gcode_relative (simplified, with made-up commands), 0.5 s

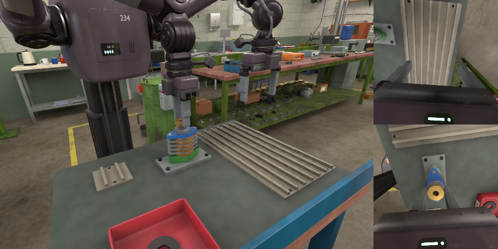R 452 -2 1013, 0 0 -100, 97 -24 0, 37. L 548 225 1053, 0 0 -100, 22 97 0, 109. Base. Camera 844 -336 1219, -68 61 -40, 68 73 -4

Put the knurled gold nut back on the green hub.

T1 G91 G1 X0.2 Y-0.7 Z-0.3 A0.0 B-0.2 C-60.1 S26.9
